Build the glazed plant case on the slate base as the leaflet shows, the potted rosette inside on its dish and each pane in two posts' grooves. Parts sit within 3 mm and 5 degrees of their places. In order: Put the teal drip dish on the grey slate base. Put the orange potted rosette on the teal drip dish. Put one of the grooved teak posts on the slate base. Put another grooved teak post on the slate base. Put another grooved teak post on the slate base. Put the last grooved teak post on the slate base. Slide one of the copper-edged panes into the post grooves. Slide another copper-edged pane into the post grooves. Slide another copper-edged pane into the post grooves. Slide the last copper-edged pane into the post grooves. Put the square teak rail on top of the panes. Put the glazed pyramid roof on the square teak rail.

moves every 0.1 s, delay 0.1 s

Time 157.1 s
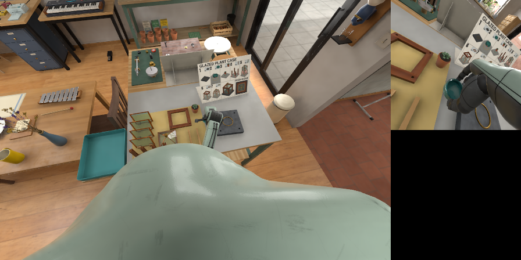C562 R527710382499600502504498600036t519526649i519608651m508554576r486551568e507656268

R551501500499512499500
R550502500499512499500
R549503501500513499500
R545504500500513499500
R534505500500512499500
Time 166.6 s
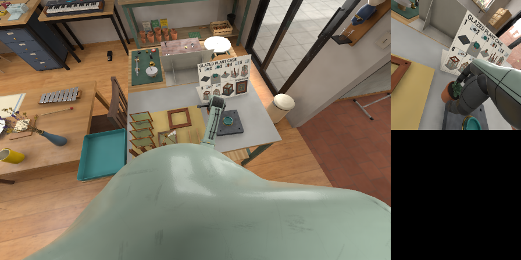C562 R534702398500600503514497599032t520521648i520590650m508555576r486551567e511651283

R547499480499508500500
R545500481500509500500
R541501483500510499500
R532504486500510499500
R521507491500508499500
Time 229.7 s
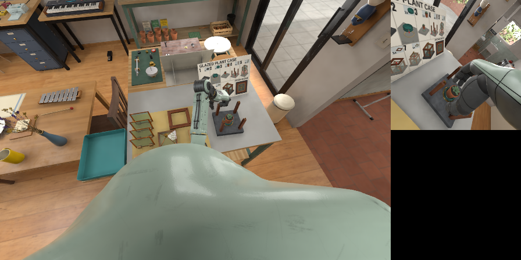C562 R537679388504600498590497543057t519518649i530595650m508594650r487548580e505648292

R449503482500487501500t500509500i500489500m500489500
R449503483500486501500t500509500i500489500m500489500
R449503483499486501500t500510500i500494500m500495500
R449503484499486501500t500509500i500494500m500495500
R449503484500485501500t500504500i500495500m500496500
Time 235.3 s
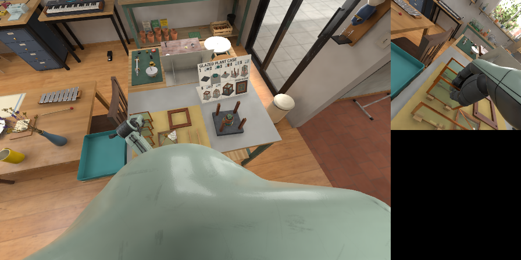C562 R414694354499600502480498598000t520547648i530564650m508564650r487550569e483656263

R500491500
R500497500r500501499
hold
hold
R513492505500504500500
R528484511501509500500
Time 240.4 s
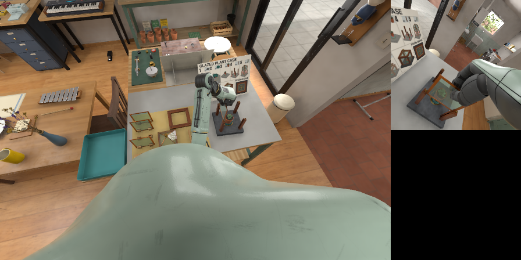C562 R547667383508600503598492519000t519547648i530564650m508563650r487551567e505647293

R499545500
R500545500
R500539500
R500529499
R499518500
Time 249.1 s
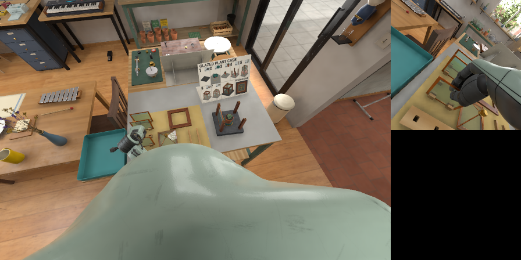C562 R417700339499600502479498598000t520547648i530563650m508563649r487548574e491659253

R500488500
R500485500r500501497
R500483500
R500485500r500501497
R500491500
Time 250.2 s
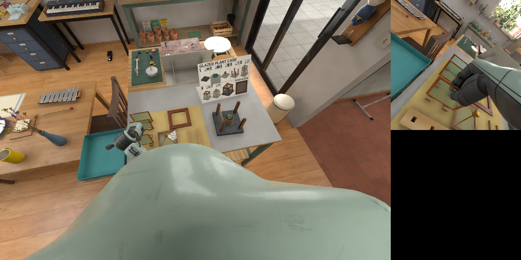C562 R417691339499600502479498598000t520547648i530563650m508563649r487552567e490658254

R538478498
R545478498500501501500
R547480499500502501500
R548481501
R548483502501501499500
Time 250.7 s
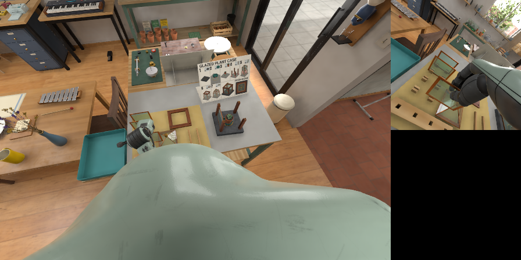C562 R440678338498600503481496598000t520547648i530563650m508563649r487552567e500659245

R548484503501502499500
R549484503
R550485504
R548487506500501500500
R547487507
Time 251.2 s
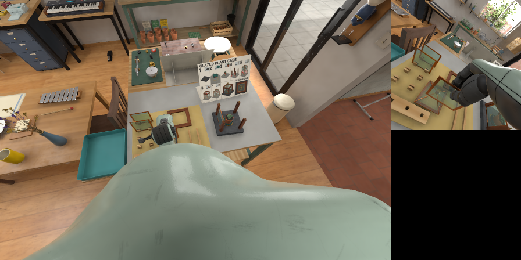C562 R464670339498600504483495598000t520547648i530563650m508563649r487552567e503659240

R547488507500501499500
R547489507
R547489508500501499500
R547489510
R548490511500501499500
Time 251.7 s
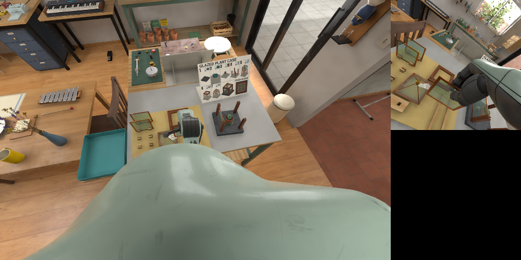C562 R490664343497600505484495599000t520547648i530563650m508563649r487552567e500659242

R549491511
R549492512
R549492513500501499500
R549492514
R548493515
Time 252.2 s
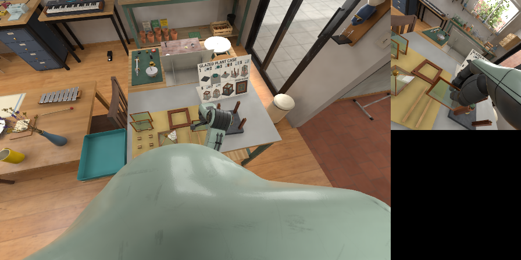C562 R517659349497600505485494599000t520547648i530563650m508563649r487552567e505659256

R548494516
R548495516
R548497517501501500500
R548498518
R546499519
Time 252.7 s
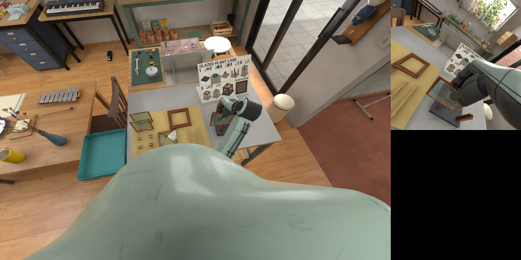C562 R544656358497600505486494599000t520547648i530563650m508563649r487552567e518655270

R544501519
R536504516
R526507513
R514506508
hold
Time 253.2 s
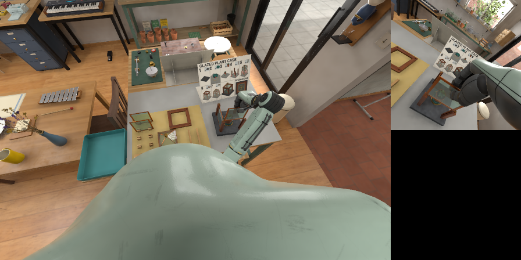C562 R565658367496600505486494599000t520547648i530563650m508563649r487552567e530649279

hold
hold
hold
R500503500500500499500
R500507501
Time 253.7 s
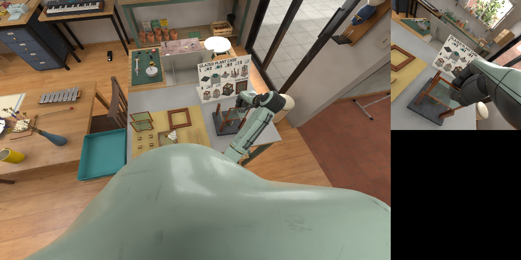C562 R567659368497600506486494599000t520547648i530563650m508563649r487552567e530648280

R499508501
R499506500
R500505500
R500506500t501517493
R500506499
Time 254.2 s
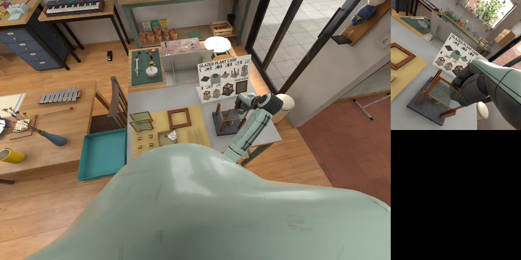C562 R567662368498600506486494599000t520547648i530563650m508563649r487552567e529649279

R500506499
hold
R500501500
hold
hold
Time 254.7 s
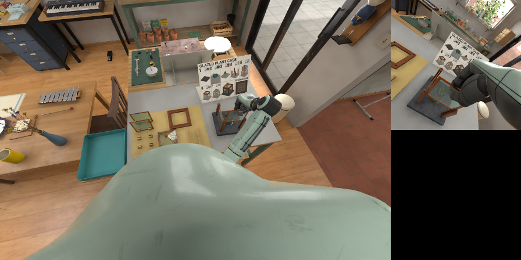C562 R567665368498600506486494599000t519547648i530563650m508563649r487552567e528650278

R500512500
R499526500
R499538499
R500544499
R500545500
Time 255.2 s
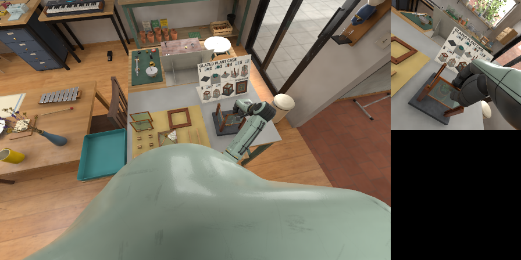C562 R567680368498600505486494599000t519547648i530563650m508563649r487552567e525652274

R500540500
R500529500
R500518499
R500510499
R500505500
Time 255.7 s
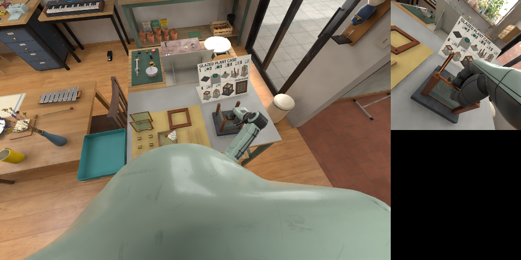C562 R566694368498600506486494599000t519547648i530563650m508563649r487552567e523653271

R500502500
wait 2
Rt501509497i499496498m500496498
Rt500501500i500499500m500499500
Rt500499500i500501500m500501500
hold
Rt500500499i500501500m500501500
Rt500499500i500501500m500501500
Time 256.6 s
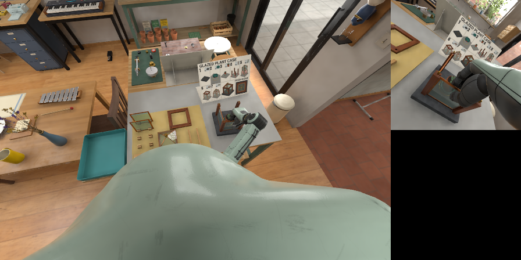C562 R567695368498600506486494599001t519545648i530565650m508565650r487552567e522653271

Rt500495500i500506500m500506500r500500501
Rt500491501i500510500m500510500r500498505
Rm500508500r500498506
Rt500497500r500499506
Rt500501500i500501500r500499506
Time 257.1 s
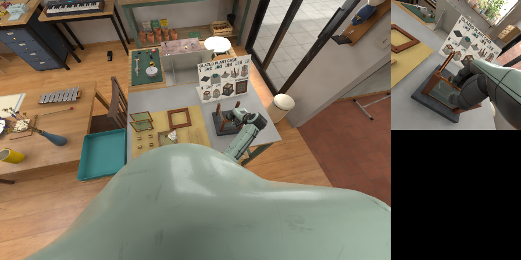C562 R567695368498600506486494599018t519536649i531574650m508574650r487550572e522653271

Rr500499506
Rr500498505
hold
hold
R500482500
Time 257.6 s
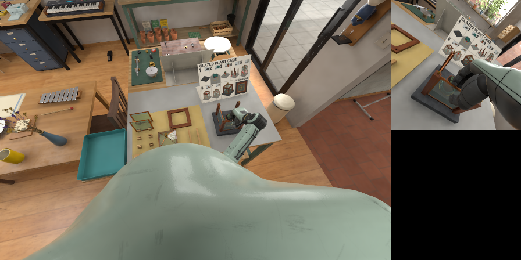C562 R567695368498600506486494599017t519538648i531575650m508575650r487548580e522653271

R497465500t500499500i500501500m500501500
R483462500
R467469500499499500500
R455478500499498500500
R448487500
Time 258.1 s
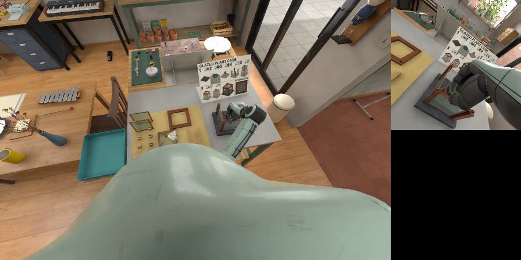C562 R557679368498600506485494599019t519537648i531576650m508575650r487548580e520654271

R445494500499499500500
R446496500
R446497500499499500500
R446499500
R446500501500498501500
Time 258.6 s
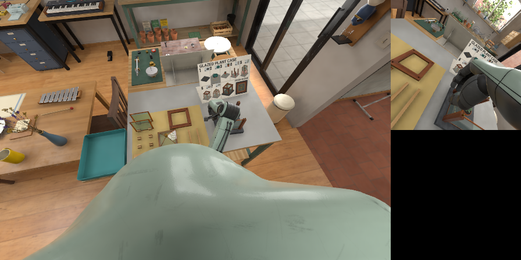C562 R527676368500600504484496599019t519537648i531576650m508575650r487548580e509657265

R446500501
R446501500
R446502500
R446503501500499500500
R446503501
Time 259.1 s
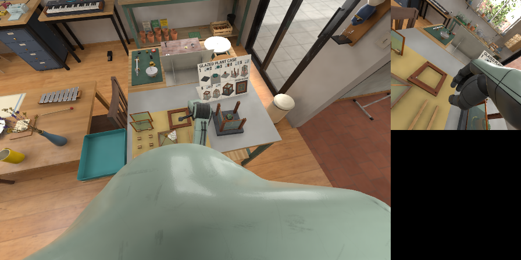C562 R497677369499600504482496598019t519537648i531576650m508575650r487548580e502658260

R446503501499499501500
R446503501
R446504501
R446505500
R447504501500499500500
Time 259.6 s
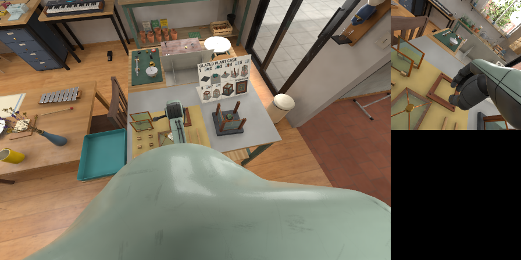C562 R467679369500600503481497598019t519537648i531576650m508575650r487548580e497658262

R447505501
R446506501
R447506501
R447506502
R447508501500499501500
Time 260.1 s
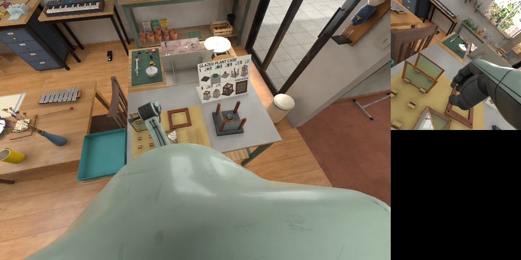C562 R437682370500600502481498598019t519537648i531576650m508575650r487548580e488656268

R448509501
R451509502
R461510501
R473510501
R487507500
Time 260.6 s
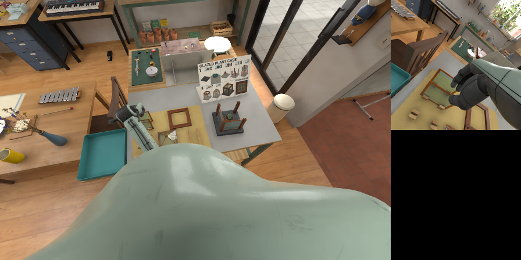C562 R412688370500600502480498598019t519537648i531576650m508575650r487548580e476652275

hold
hold
hold
R500508500500499500500
R500517500
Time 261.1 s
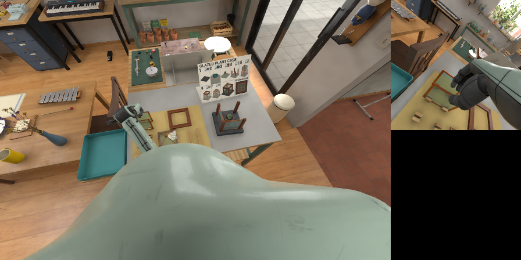C562 R410689370499600503480497598019t519537648i531576650m508575650r487548580e475651276

R501520500
R501519500
R500516500
R500512500
R500506500
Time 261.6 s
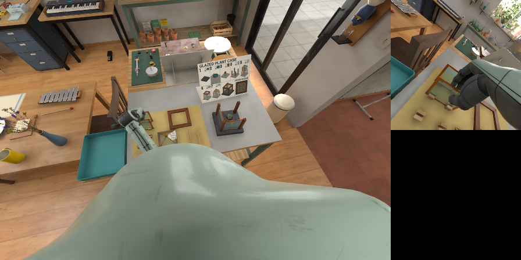C562 R410699370500600502479498598019t519537648i531576650m508575650r487548580e476652275

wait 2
Rt500501500i500498500m500499500
Rt500505500i500495500m500495500
Ri500495500
Rt500504500i500494500m500495500
Rt500504500i500494500m500495500
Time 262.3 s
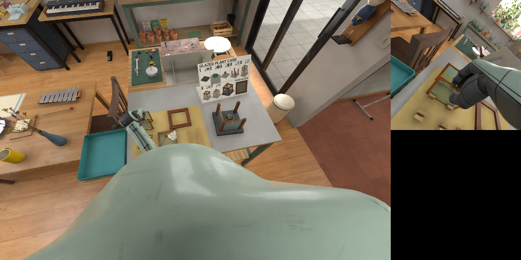C562 R410700370500600503479497598012t519540649i531572650m508572650r487548580e476652274

Rt500504500i500494500m500495500
Rt500504500i500494500m500495500
Rt500504500i500495500m500495500
Rt500501500i500498499m500499500
Rt501508497i499496498m499498498r500501498
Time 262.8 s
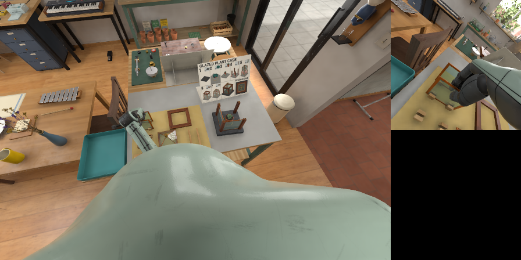C562 R410700370499600503479497598001t519545649i531564651m508565650r487548580e476652274

R500500500t502516494i498493496m499495496r500500496
R500497500t502520492i497490496m499492495
R500492500r500500496
R500487500r500500497
R500484500i498489496r500500497
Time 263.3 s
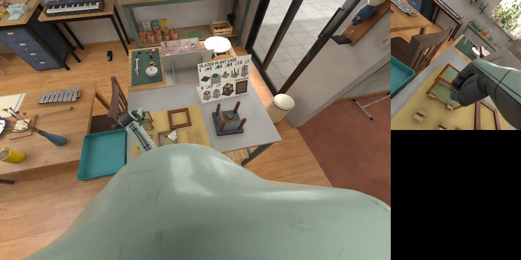C562 R410698370500600502479498598000t519547648i530564650m508564649r487548576e476652274

R500484500r500501497
R500485500
R500490500r500501497
hold
Rr500501497
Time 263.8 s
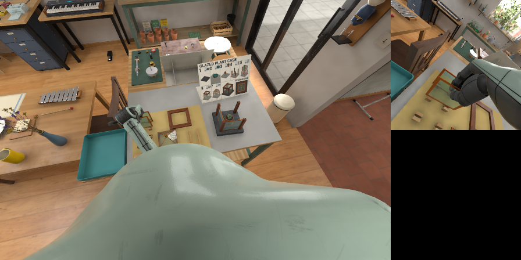C562 R410691370499600503479497598000t519547648i531563650m508564649r487550570e475651275

hold
R502498501
R513490502m500492497r500501499
R526481503
R537477505
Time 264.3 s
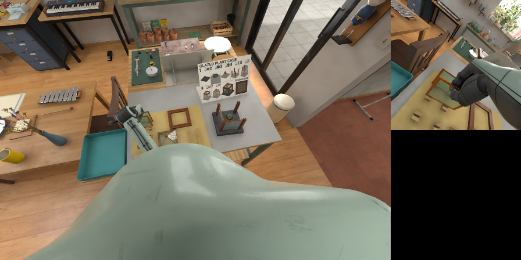C562 R413689371500600503479497598000t519547648i531563650m508564649r487551568e476652275

R544478506
R548480506
R548481507
R548483508
R548483509
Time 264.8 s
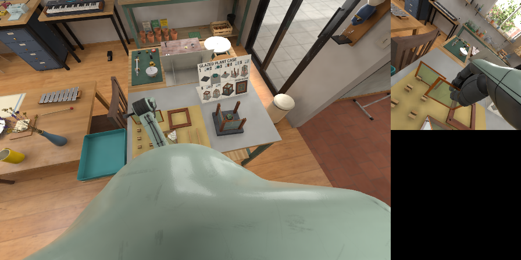C562 R436677374499600503479497598000t519547648i531563650m509564649r487551567e485654274

R549484508
R549485508
R549486509
R549486510500501499500
R549487510
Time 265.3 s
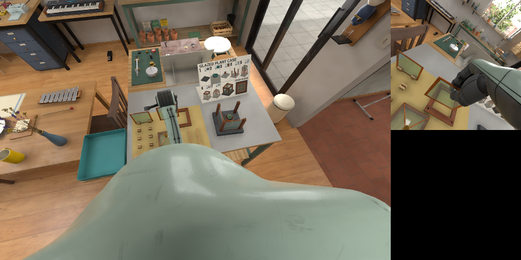C562 R463669379499600503479497598000t519547648i531563650m509564649r487551567e493654276

R549487510500501500500
R549487511
R549488511
R549490511500501499500
R550490511
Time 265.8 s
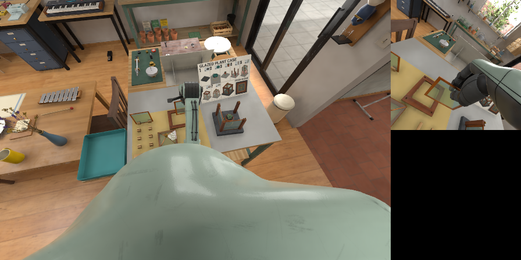C562 R490662384499600503480497598000t519547648i531563650m509564649r487551567e501652282

R550490511500501500500
R549491512
R549492512500502500500
R550493512
R550493512501502500500
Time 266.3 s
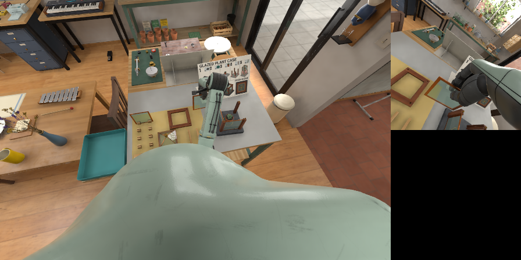C562 R518657391498600503482497598000t519547648i531563650m509564649r487551567e512648290

R550494513
R550496513501502500500
R550498513501503500500
R547501514501503500500
R544504513502503500500
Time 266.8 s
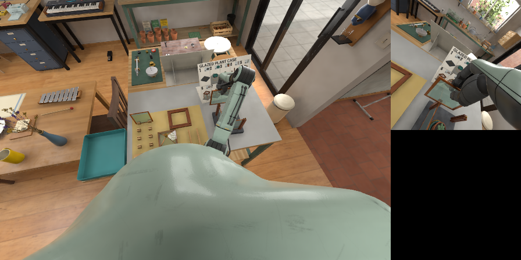C562 R545655398497600504486496599000t519547648i531563650m509564650r487551567e525641298

R534508510
R523510506501502500500
R511507503
hold
Rt503518493i498491496m498491495
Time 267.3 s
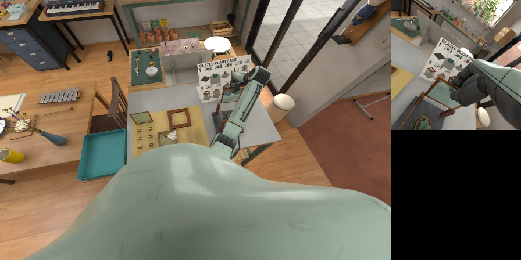C562 R562659403496600505489494599000t519547648i531563650m509564650r487551567e533636301

hold
hold
hold
R499500500502501499500
R499500500503501498500
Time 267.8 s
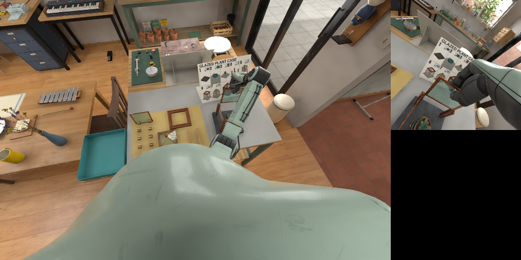C562 R562659403497600506489494599000t519547648i531563650m507564649r487551567e532636301

R499503500
R499505500501500499500
R500508500
R500507500
R500506500
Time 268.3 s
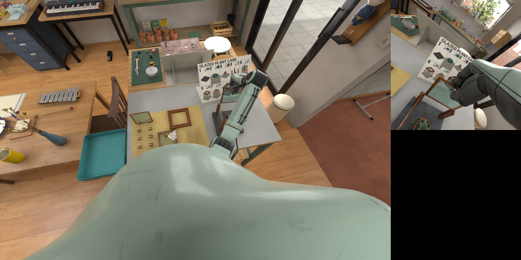C562 R562661403499600509490491599000t519547648i531563650m507564649r487551567e531638299

R500505499
R500505499
R500506500
hold
hold
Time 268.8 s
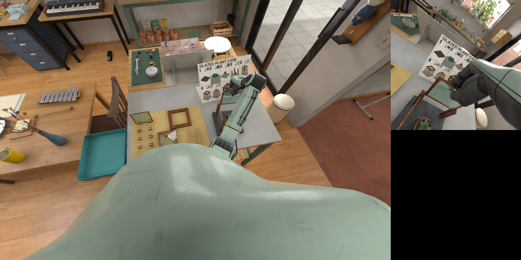C562 R562665403499600509490491599000t519547648i531563650m507564649r487551567e530639298

hold
R500512499
R500526499
R500539499
R500545500
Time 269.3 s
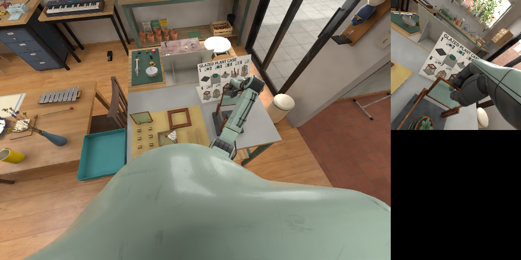C562 R562670403499600509490491599000t519547648i531563650m507564649r487551567e530640297

R500545500
R500540500
R500529499
R500517499
R500509500
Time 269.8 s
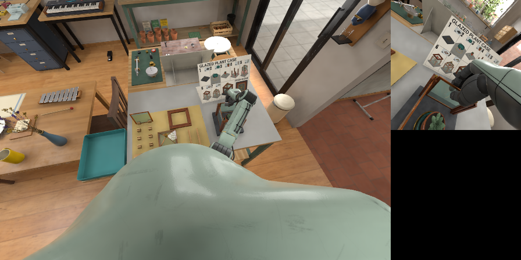C562 R562692403499600508490492599000t519547648i531563650m507564649r487551567e528642294

R499506500
hold
R500500500
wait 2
Rt501509497i499495498m500496498
Rt499500500i500499500m500499500
Rt500499500i500501500m500501500
hold
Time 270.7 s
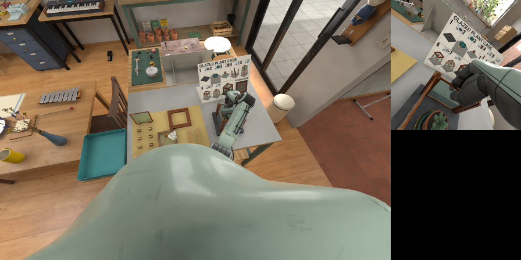C562 R562695403499600509490491599000t519545648i531564650m507565650r487551567e528643293

Rt500500499i500501500m500501500
Rt500499500i500501500m500501500
Rt500495500i500506500m500506500r500500501
Rt500491501i500510500m500508500r500498506
Rt501493500r500499506
Rt501497500r500499507
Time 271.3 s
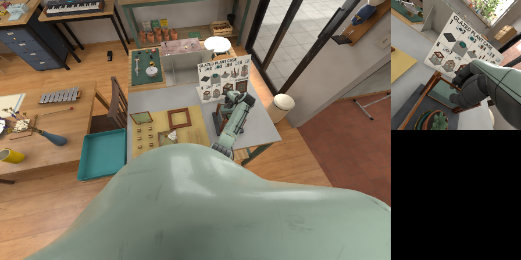C562 R562695403499600509490491599014t519538648i531572650m507572649r487550571e528643293

Rm501502500r500499506
Rr500499505
Rr500499503
hold
Rr500500501
hold
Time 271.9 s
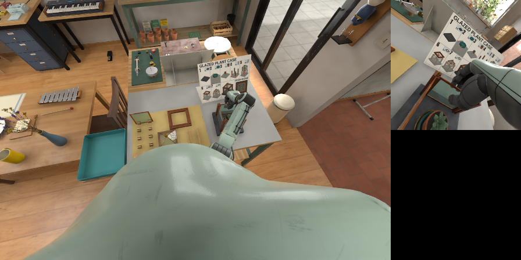C562 R562695403499600509490491599018t520537648i531575650m508575649r487549579e528643293

hold
R500483500
R497466500i500501500m500501501
R484462498
R468468496498498500500m500501500
R455478494
